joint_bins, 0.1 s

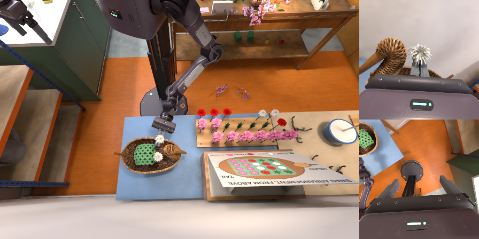R joints -17 146 48 112 -79 54 151, 402 -191 536, 0 -1 -100, 0 -100 1, 110. L joints -18 33 -23 100 38 2 50, 527 309 186, 99 12 -3, 12 -93 35, 2. Torso joints 920. Base. Camera 658 494 960, -34 -16 -92, -39 92 -2

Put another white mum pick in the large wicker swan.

127 129 128 127 128 128 128 255 132 124 126 121 127 131 128 1 128 128 128 128
